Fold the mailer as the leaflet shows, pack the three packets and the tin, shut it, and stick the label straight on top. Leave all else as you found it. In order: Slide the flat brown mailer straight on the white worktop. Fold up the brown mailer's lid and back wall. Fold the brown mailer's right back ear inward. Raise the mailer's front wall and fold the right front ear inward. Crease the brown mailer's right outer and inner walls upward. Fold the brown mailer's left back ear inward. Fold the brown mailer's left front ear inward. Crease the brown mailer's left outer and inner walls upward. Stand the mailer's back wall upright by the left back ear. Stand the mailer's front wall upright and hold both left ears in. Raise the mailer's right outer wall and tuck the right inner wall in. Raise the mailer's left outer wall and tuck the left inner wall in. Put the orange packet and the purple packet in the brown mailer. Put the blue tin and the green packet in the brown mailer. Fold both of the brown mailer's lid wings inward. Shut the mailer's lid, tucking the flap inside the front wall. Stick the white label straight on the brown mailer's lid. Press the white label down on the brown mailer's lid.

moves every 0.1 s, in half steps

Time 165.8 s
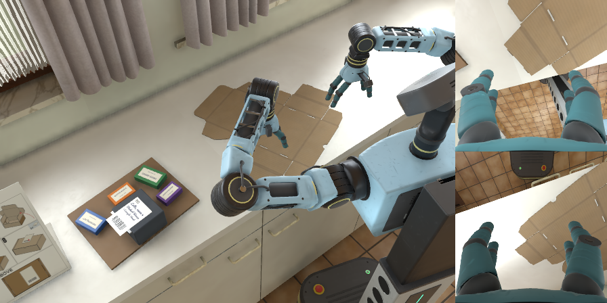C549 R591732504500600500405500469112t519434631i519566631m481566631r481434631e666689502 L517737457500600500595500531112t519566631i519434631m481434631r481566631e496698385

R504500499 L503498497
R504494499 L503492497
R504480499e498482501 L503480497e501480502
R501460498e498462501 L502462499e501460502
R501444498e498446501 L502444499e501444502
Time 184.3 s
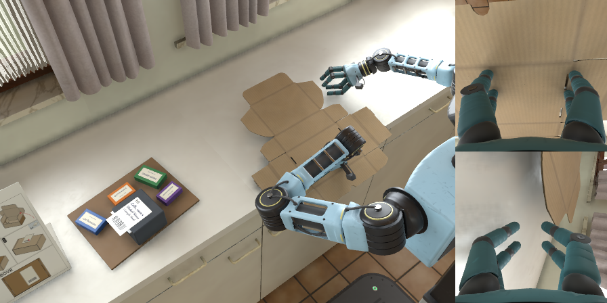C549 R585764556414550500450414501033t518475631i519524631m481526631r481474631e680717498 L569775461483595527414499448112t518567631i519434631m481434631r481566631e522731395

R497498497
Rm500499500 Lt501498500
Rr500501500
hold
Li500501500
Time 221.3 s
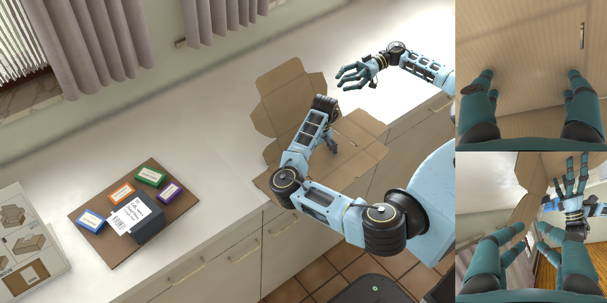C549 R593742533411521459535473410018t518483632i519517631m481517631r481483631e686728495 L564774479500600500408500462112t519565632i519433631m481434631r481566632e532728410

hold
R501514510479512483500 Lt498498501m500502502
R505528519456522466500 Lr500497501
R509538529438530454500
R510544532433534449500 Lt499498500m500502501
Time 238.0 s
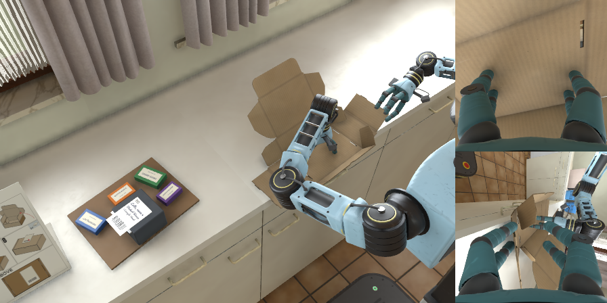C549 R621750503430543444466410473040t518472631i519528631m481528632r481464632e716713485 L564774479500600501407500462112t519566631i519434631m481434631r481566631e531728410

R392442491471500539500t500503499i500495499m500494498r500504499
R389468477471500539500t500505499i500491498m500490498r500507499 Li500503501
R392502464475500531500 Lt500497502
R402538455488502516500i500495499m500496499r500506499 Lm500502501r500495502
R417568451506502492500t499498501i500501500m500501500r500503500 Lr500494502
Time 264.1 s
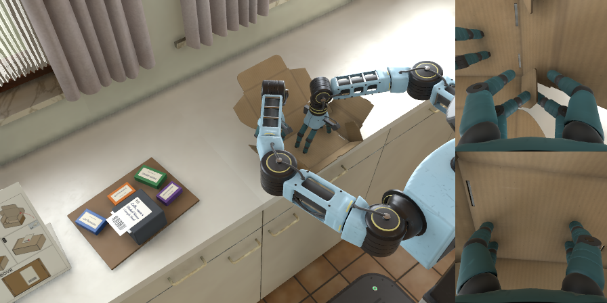C549 R565774498500600500427500432112t519434631i519567631m481567631r481434631e640707490 L525761483500600500419500441048t518532631i519468631m481492626r481508626e524707407

hold
Rm500495502r500505502
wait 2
Ri500494502 L512498491
L525498483
L535500476497500497500
Rm500495502 L539502475492500494500
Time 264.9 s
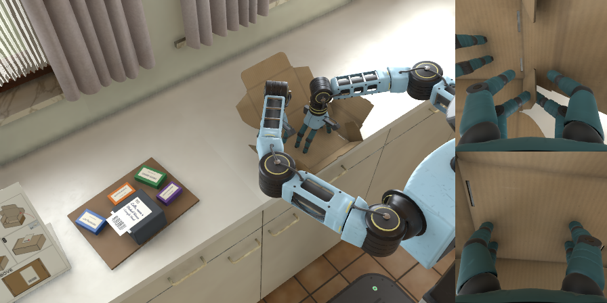C549 R565774498500600500427500432112t519434631i519566631m481566631r481434631e640707490 L528761482500600500419500441048t518532631i519468631m481493626r481507625e522707405

L539506475487500491500
Rr500505503 L540510477482500488500
Rm500494502 L538514478480500487500
L534518479480498487500
Rt500505501 L528524480482500488500
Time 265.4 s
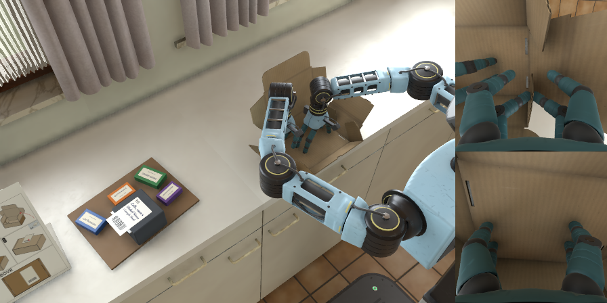C549 R565774498500600500427500432112t519434631i519566631m481566631r481433631e640707490 L535763477507599489419499441048t518532631i519468631m481493626r481507625e523709407

R505514497r500506502 L520526482487500489500
R507496494499496498500 L513526486
R506476492499494498500 L506526492
R506472492r500506502
Rt500499500i500499500m500500501r500501500
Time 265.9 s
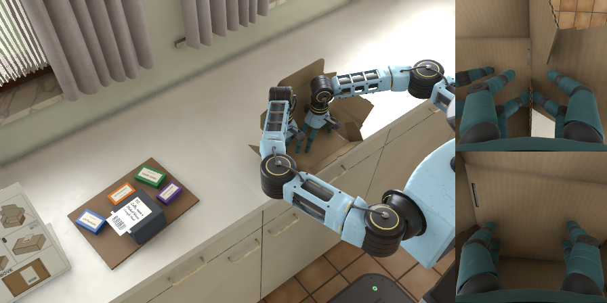C549 R566772497500600500428500430108t519438632i519562633m481562632r481438633e641706490 L538766474512598484419500441048t518532631i519468631m481494625r481507625e524711407

Rt500497500i500503499m500504499r500497499
R500496500t500496499i500504498r500496498
Ri500504499
Rm500502499r500498499
hold
Rr500499500
R502500499
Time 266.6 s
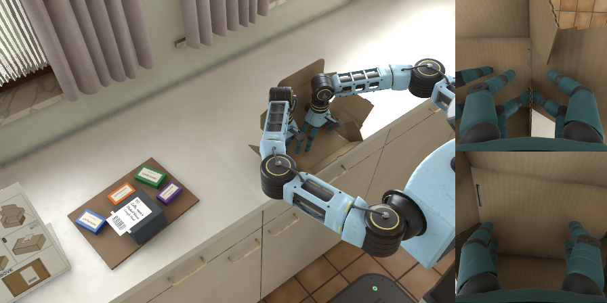C549 R566771497500600500429500430112t519434631i519566631m481566631r481434631e641705491 L538767474512598484419500441048t518532631i519468631m481494625r481507625e524711407

hold
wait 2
R515466479t500512500i500488500m500488500r500512500
R533434458
R549416436t500512500i500489500m500489500
R558422421498502501500t500511499i500490499m500490499r500510499
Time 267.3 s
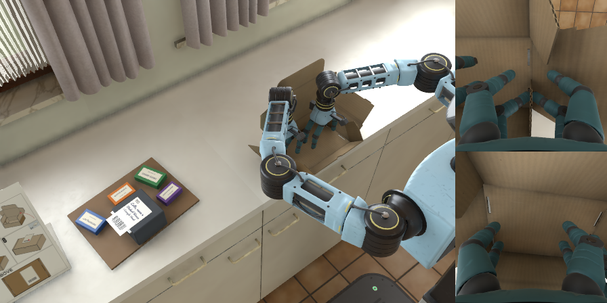C549 R570763491500600501429500430093t519446631i519555632m481555632r481445632e646701493 L538767474512598484419500441048t518532631i519468631m481493625r481507625e524711407

R557444402499508504500t500505500i500490500m500490500r500510500
R554464391498514509500t500505500i500497500m500496500r500504500
R548480390498518509500t500503500i500496500m500496500r500504500
R541488394496518509500t500504500i500496500m500495500r500504500e523472502
R535500398496514509500t500501500i500500499m500500499r500500499e508398473
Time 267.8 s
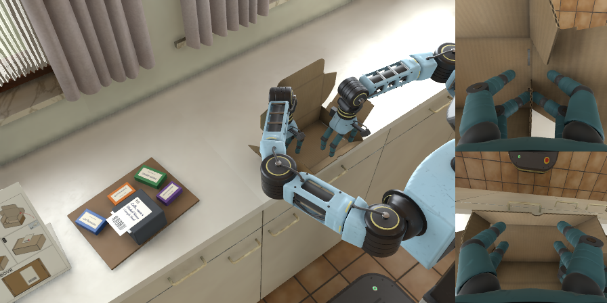C549 R580755471494600501423496436077t519454631i519547631m481546631r481453631e655695495 L538767474512598484419500441048t518532631i519468631m481493625r481507625e524711407

R532528401t500508500i500490500m500490500r500510500e483328428
R532554415496508501500t500500501i500499500m500500499r500501500e460314393
R526568450498508499500t500499500m500501500e452368401
R514564484m500503500e458432432
R499542511e472480470
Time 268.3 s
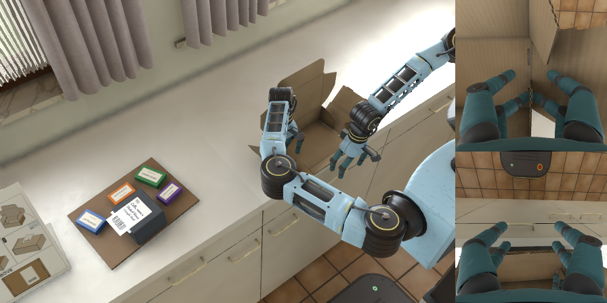C549 R584764456492600500420494440073t519455631i519544631m481544631r481456631e648667480 L538767474512598484419500441048t518532631i519468631m481493625r481507625e524711407

R486516526
R477494533
R474482536
R474480536
R472482536
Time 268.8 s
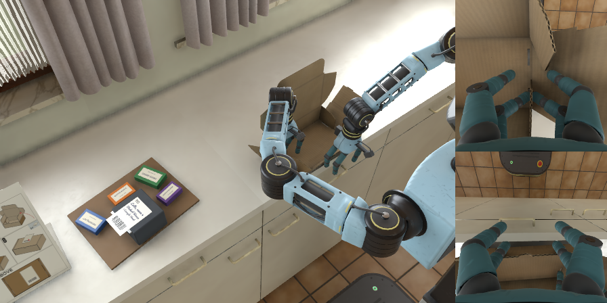C549 R580764462492600500420493440074t519455631i519545631m481545631r481455631e647668480 L538767474512598484419500441048t518532631i519468631m481493625r481507625e524711407

R473486538
R472490536
R480494528
R489498515r500499500
hold
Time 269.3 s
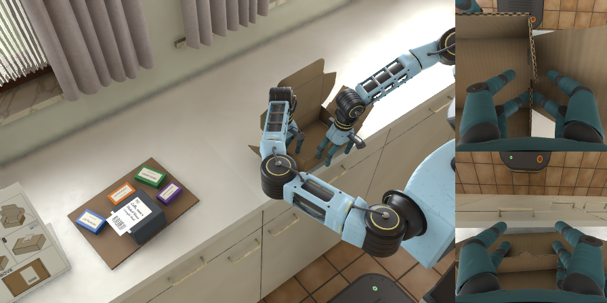C549 R576762468492600500420493441074t519455631i519545631m481545631r481455631e646670481 L538767474512598484419500441048t518532631i519468631m481493625r481507625e524711407

hold
Rm500501500 Lt500498500i500501500
Lt500481500i500511501
Lt500480499i500517496
Lt500480498i500517496
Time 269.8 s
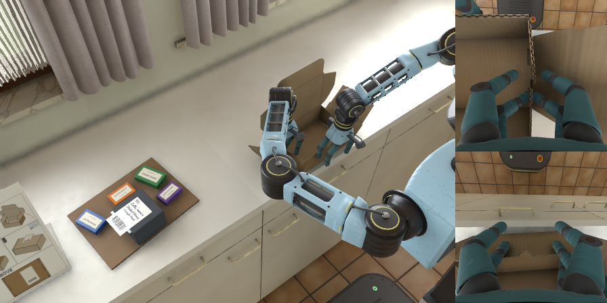C549 R576762468492600500420493440074t519455631i519545631m481545631r481455631e646670481 L538767474512598484419500441026t518518632i519476631m481493625r481507625e524711407

Lt500483496i500517495
Li500516494
Rr500500499 Li500516493
Lt500495498i500515492
Lt500491497i500515492
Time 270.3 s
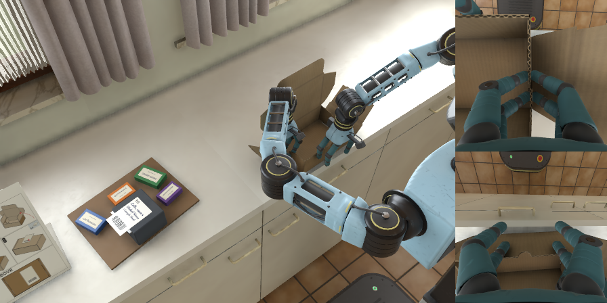C549 R576762468492600500420493440074t519455631i519545631m481545631r481455631e646670481 L538767474512598484419500441000t518505629i519491627m481493625r481507624e524711407

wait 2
Lt500495497
Rr500500501 Lt500493495
Lt500490493
Lt501487491
R518496497497500505500 Lt501484490
R552488493491502513500 Lt500482490
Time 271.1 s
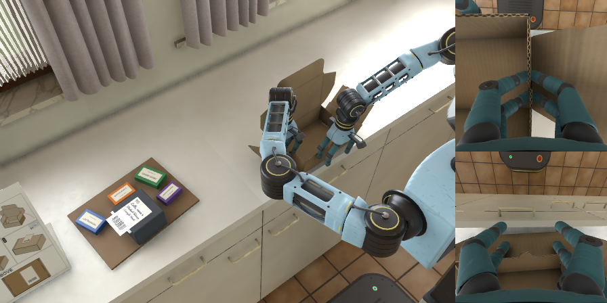C549 R577762468491600499420492440074t519455631i519545631m481545631r481455631e647670481 L538767474512598484419500441000t519504628i519490627m481493625r481507624e524711407

R586476505479504524500
R610464527470508535500
R620460547460508544500
R618460556455508549500e754604537
R606470557452502556500e747658512
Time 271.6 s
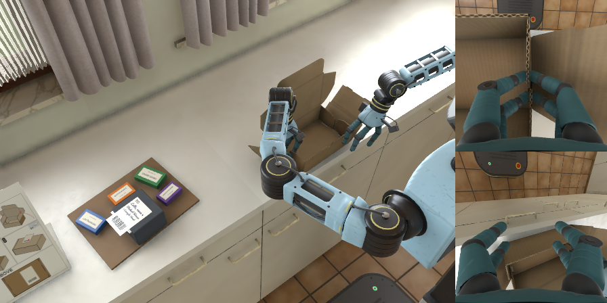C549 R598754475464591478424458450074t519455631i519545631m481545631r481455631e684675490 L538767474512598484419500441000t519502628i519489627m481493625r481507624e524711407

R593484556450498563500e716680481
R583498559447494567500e668660456
R580506560448494571500e624618443
R575508559449494573500
R571506558447494576500
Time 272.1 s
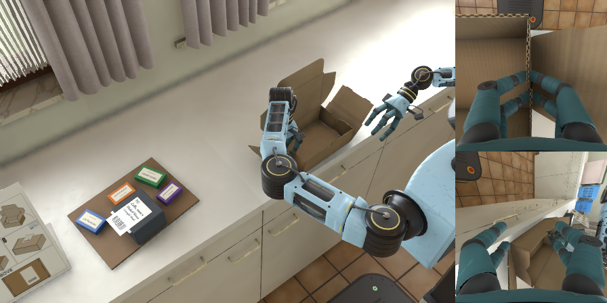C549 R614753485431551448458414472074t519455631i519545631m481546631r481455631e718704484 L538767474512598484419500441000t519502628i519489627m481493625r481507624e524711407

R559504551457496565500m500499500
R536500536472500544500
hold
R505498505496500509500
R500500500
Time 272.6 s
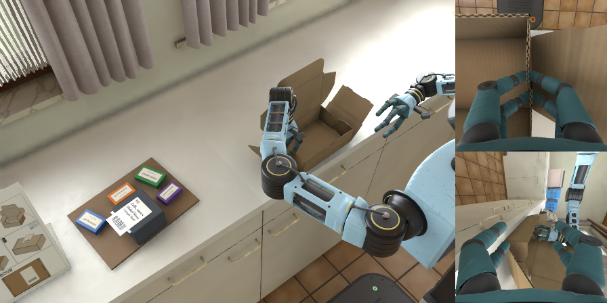C549 R620753490423524442480403486074t519455631i519545631m481545631r481455631e720709482 L538767474512598484419500441000t519502628i519489627m481493625r481507624e524711407

hold
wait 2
Rt500497501i500503501m500503501r500497501
Rt500490501i500510501m500510501r500490501
Rt500484500i500517500m500517500r500483500
Rt500484499i500518499m500518499r500482499
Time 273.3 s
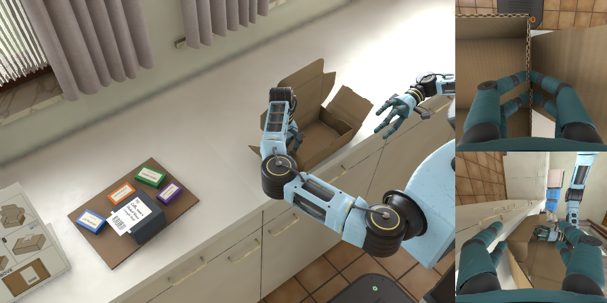C549 R620753490423524441481403486092t519446632i519553632m481553632r481447632e720709482 L538767474512598484419500441000t519502628i519489627m481493625r481507624e524711407

Rt500488499m500513499
hold
Rt500498500
hold
R497500503
R483500521499500502500
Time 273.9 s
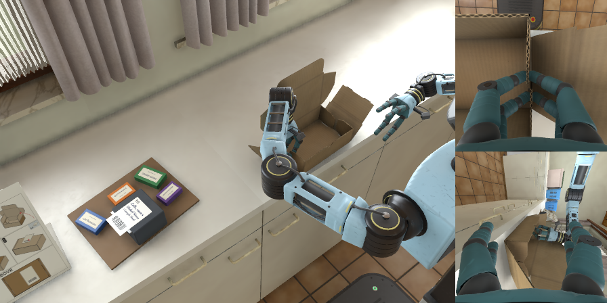C549 R620753491423524441481403486112t519434631i519566631m481566631r481434631e719709483 L538767474512598484419500441000t519502628i519489627m481493625r481507624e524711407

R464500544
R452500560497500505500
R443500568
R441500569497502505500
R441500569495502505500
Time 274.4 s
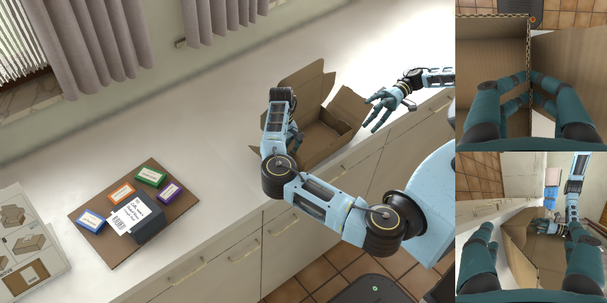C549 R611753502423521440483402487112t519434631i519566631m481566631r481434631e707708491 L538767474512598484419500441000t519502628i519489627m481493625r481507624e524711407

R437500562494502508500
R435500554492502510500
R434500542491502513500
R437500529489502515500
R442502515487502520500
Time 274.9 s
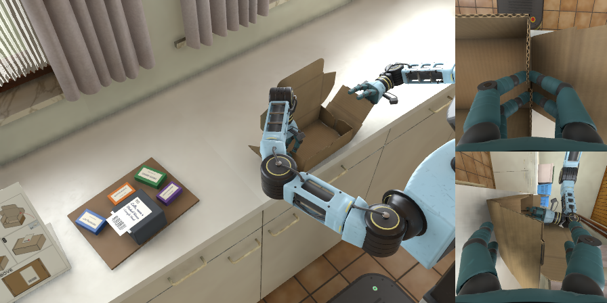C549 R599753513421512439490401493112t519434631i519566631m481566631r481434631e691713497 L538767474512598484419500441000t519502628i519489627m481493625r481507624e524711407

R447502501483502523500
R456504491483502523500e451534502
R465502486485502521500
R478502487489502513500
hold
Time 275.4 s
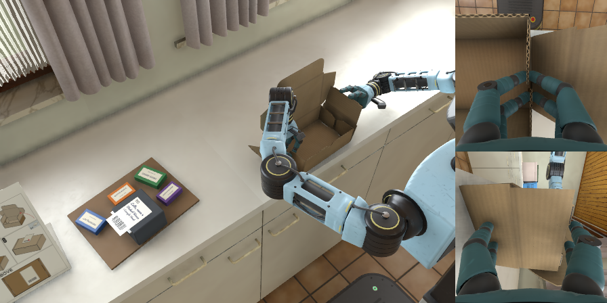C549 R590753512421495439504400503112t519434631i519566631m481566631r481434631e682719498 L538767474512598484419500441000t519502628i519489627m481493625r481507624e524711407

hold
Rr500501500
R497500497
hold
R497502497499502502500t500512500i500488500m500488500r500512500 Lt500499500
R497508495497502505500r500513500
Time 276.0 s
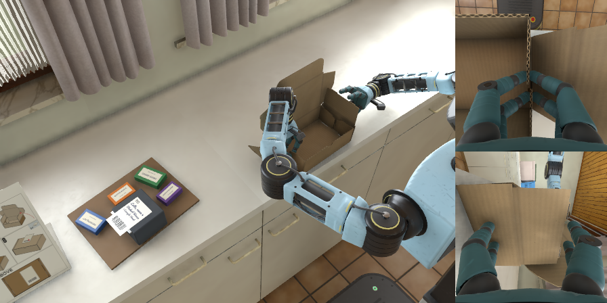C549 R590753512420493440505400504106t519439631i519561632m481561632r481438631e682720498 L538767474512598484419500441000t519504629i519490627m481493625r481507624e524711407

R494512493t500512500i500489500m500489500r500513500 Lt500498500
R497512495t500512500i500489499m500490499r500512500 Lt500493498i500513493
R497508495t500513499i500489500m500489500r500513498 Lt500489496i500512494r500486493
R497506495t500513495i500489496m500489496r500513493 Lt500485493
R495506495500500500500t500514488i500488488m500488489r500514487
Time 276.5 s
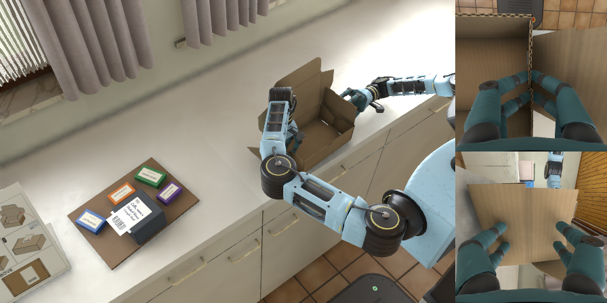C549 R590755511420491440507400505071t519457628i519544630m481544630r481458628e681722497 L538767474512598484419500441000t519504630i519490627m481494625r481507625e524711407

R497506495503500497500t500517483i500484483m500485484r500516483
R497506495504500493500t500513485i500485484m500485484r500513486 Lt500497497
R495504495508500490500t500509490i500489488m500488488r500510490 Lt500496496
R494504493508500490500t500503496i500496495m500495494r500504496 Lt500494494
R492504494508500490500t500502498i500498497m500497497r500502498 Lt500490492i500512494
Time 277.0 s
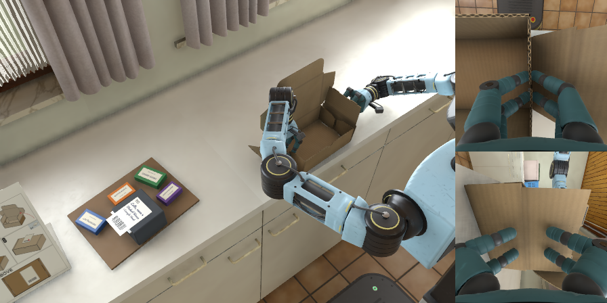C549 R589757511420498440502400501038t519474611i519527612m481527612r481473611e681720498 L538767474512598484419500441000t519505629i519491626m481494625r481507625e524711407

R492504494508500490500i500498498m500498497r500501498 Lt500486491
R492504492509500487500t500507497i500490496m500490496r500510496 Lt500483491
R489506490512500484500t500513493i500481489m500482490r500518489
R486506487516500481500t500499500i500501500m500501500r500499500
R484508488517500479500
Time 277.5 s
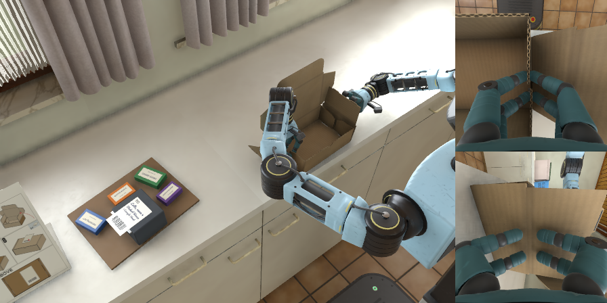C549 R587758509420510440492401494021t519480608i519517607m481517607r481483606e682717498 L538767474512598484419500441000t519503628i519489627m481494625r481507625e524711407

R482506486519500477500m500512505
R482508486520500472500i500507502m500507502
R481508484523500467500
R479510483526500464500i500504501m500504501
R477510483529500461500i500504502
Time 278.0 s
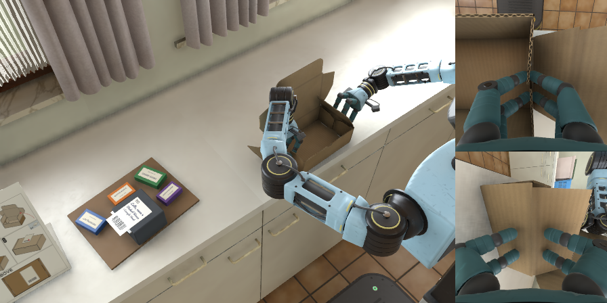C549 R584761507425534444472406479033t519475609i519524608m481524609r481475610e682709499 L539767475511598484419500441000t519503628i519489627m481494625r481507625e524711407

R479512485531500459500m500504502 L499508496500500500500
R482514486532500457500i500504503e475444498 L499506496503500503500
R486518487532500457500m500504502e474450496 L499506498507500504500
R487520489534500456500e470462497 L499504498510500506500
R489522490534500456500e464464497 L499502498510500506500
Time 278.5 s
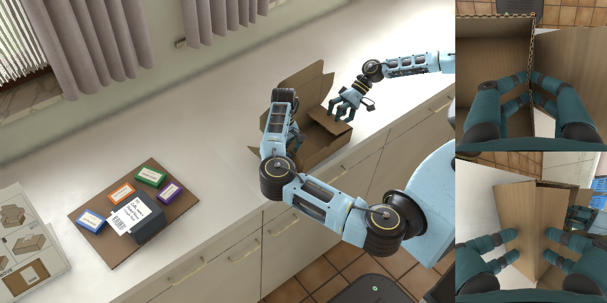C549 R582764506439565455448424461035t519475609i519526611m481525610r481475610e678699499 L538767474509599488419500441000t519502628i519489627m481494625r481507625e523711406

R492522494534500454500i500503501e462468495 L499502498510500508500
R494526493534500454500e451468494 L499500498510500508500
R497526495534500454500i500502500e444468492 L499500498510500508500
R497528497534500456500e439470489 L499498498508500506500
R499530498534500456500i500501500e437482489
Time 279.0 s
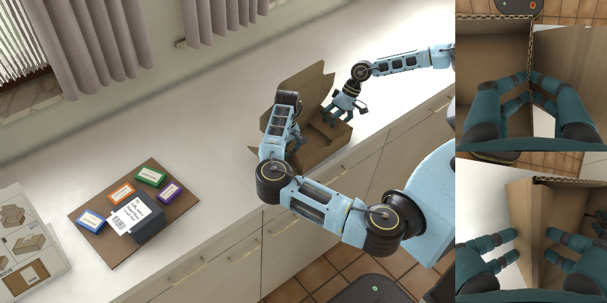C549 R581769505463589472429454447036t519475609i519527611m481526611r481475610e670692497 L538767474504600494419500441000t519502627i519488627m481493625r481507625e521710403

R499532498532500457500e435490488 L502498499505500503500
R501532498531500459500i500501499m500502500e433498488
R501532498531500459500m500501500e428498484
R501530498531500461500i500500499e429500481
R502524499527500468500m500501499e438504483
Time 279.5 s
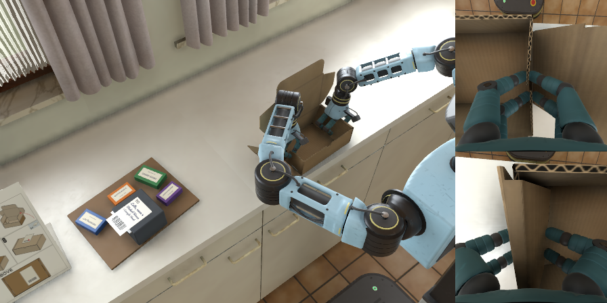C549 R582776506491599492421488440035t519475610i519526610m481526611r481475610e657690495 L538767475503600495419500441000t519502627i519488627m481493626r481507625e520710402

R502516499
hold
L502500499
Rm500501500
hold
R501500498501500498500r500504499
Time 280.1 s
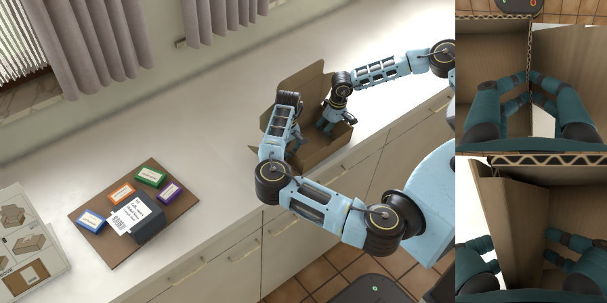C549 R582777506496600498420496440035t519475610i519526610m481526610r481474610e653690493 L538767475503600495419500441000t519502627i519488627m481493626r481507625e520710402

R506502500503500495500m500501500
R509502504504502493500i500499500m500499500r500501500
R511502503504502493500t500507496i500490495m500490495r500509495
R511502503t500513492i500481488m500481488r500517489e499510502
R509502504t500516489i500477482m500477482r500522483e505514505
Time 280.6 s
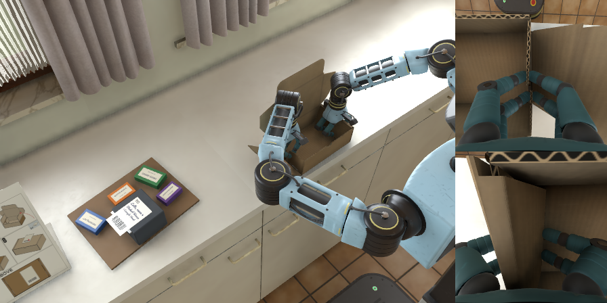C549 R583778507500600500420500441023t519480607i519519607m481519607r481481607e652690493 L538767475503600495419500441000t519502627i519488627m481493626r481507625e520710402

R509500504t500512492i500483488m500483488r500518487e508518508
R507500502i500489494m500489493r500514490
R507498502t500508493i500492495m500492495r500513490
R507500502501498502500t500512492i500489494m500488494r500516490
R507500502t500511492
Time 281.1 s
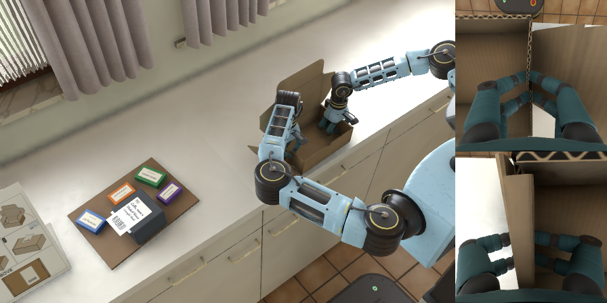C549 R585778508501600500419501441004t519488606i519508602m481508602r481489604e653692494 L538767475503600495419500441000t519502627i519488627m481493626r481507625e520710402

R507500502m500488493
Rt500509493i500488492m500488491r500515488
R506500500i500488491m500487490r500515487
hold
hold
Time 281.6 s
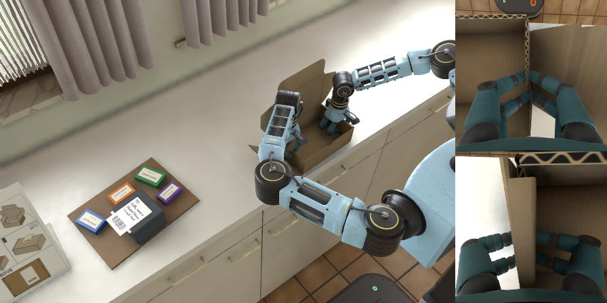C549 R585778508500600500420501440003t519489606i519508603m481508603r481489605e654692494 L538767475503600495419500441000t519502627i519488627m481493626r481507625e520710402

hold
R502508499501500498500t500507495i500491494m500491493r500512490
R501516498503500495500t500504498i500495498m500494497r500509494
R501522498t500503499i500497499m500496498r500506496
R501528498t500501500i500499501m500498500r500505498
R501530498t500502499i500500502m500500501r500503499
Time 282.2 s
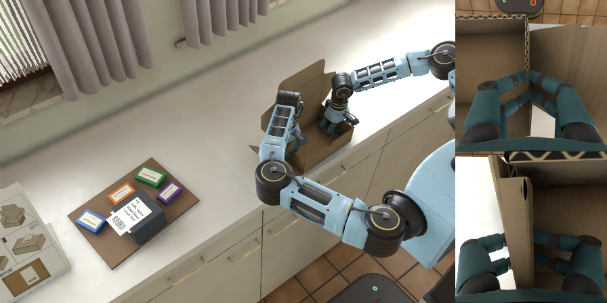C549 R585779508502600502419503441004t519488607i519509603m481509603r481489605e653692494 L538767474503600495419500441000t519502627i519488627m481493626r481507625e520710402

Rt500501500i500501503m500500503r500502501
Rm500501503r500501501
Ri500501502
Rt500501500
Rt500500501i500501501r500501500
R501518498 Lt500493496i500508497m500507496r500493496
R501512498 L500498500t500501500i500501500m500501500r500500499
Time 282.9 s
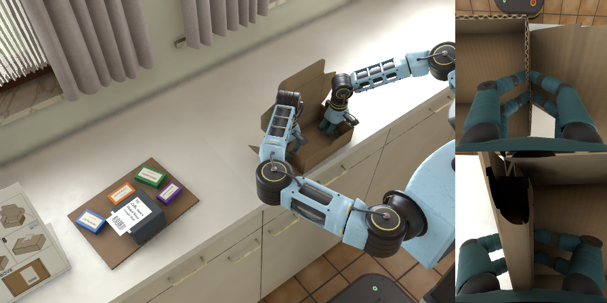C549 R585779508502600502420503441007t519487608i519511606m481511606r481488606e652693494 L538767474503600495419500441000t519502627i519488627m481493626r481507625e520710402

R501510498t500502499i500499500m500498500r500503500 Lt500502500i500498500m500498500r500502500
Lt500504500i500496500m500496500r500504500
R501510498 Lt500516501i500488501m500487502r500512502
Lt500529502i500478503m500475504r500524504
Ri500499500 Lt500523503i500483503m500480505r500519505
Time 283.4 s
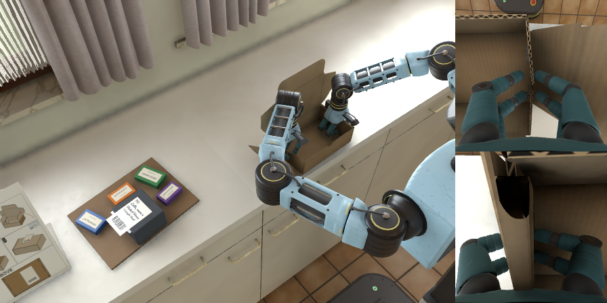C549 R585779508502600502420503441007t519488608i519510606m481510607r481488607e653692494 L538766474503600496419500441024t519518629i519477629m481482628r481519628e520710402

R501510498 Li500491502
Lt500504501
L502492499
L501476498m500499500r500502500
L506452492t500501500m500499500
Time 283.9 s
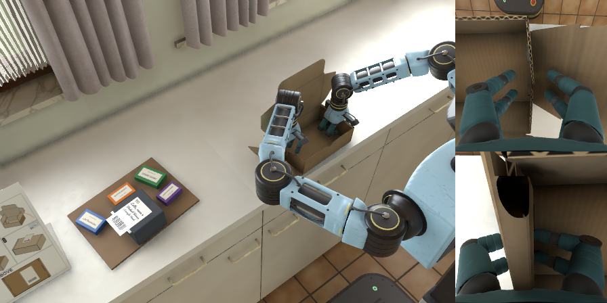C549 R585779508502600502420503441007t519488608i519510607m481510607r481488607e653692494 L538765474503600496419500441047t519531631i519468631m481469631r481531631e520710402

L510428483498498499500
Rt500502500 L519416468
L533422446502498501500
L546438424507500502500
L551454410511500501500
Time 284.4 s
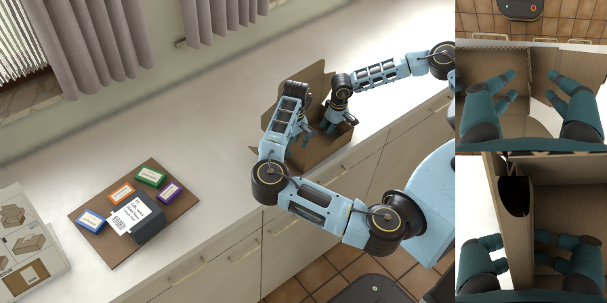C549 R585779508502600502420503441006t519488608i519510607m481510607r481489607e653692494 L543751467502600497420500440047t519532631i519468631m481468631r481532631e517704397

L549468403516500492500
L536482402527500470500e455514367
L524492401535500454500
L516498401541500442500
L510504411544502437500
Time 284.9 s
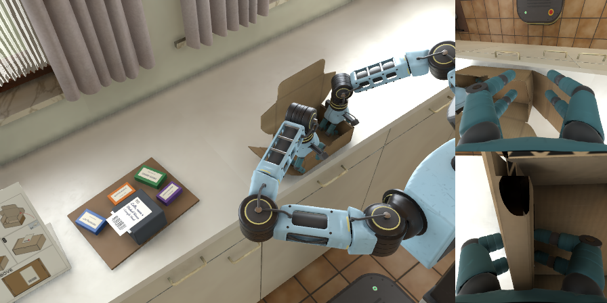C549 R585779508502600502420503441006t519488608i519510607m481510607r481489607e652692494 L550747448521596517423528443047t519532631i519468631m481468631r481532631e509707369

L503510433544502437500
L493516456544500437500
L487518472544500437500
L483522482544500439500i500499500
L479522485545498441500
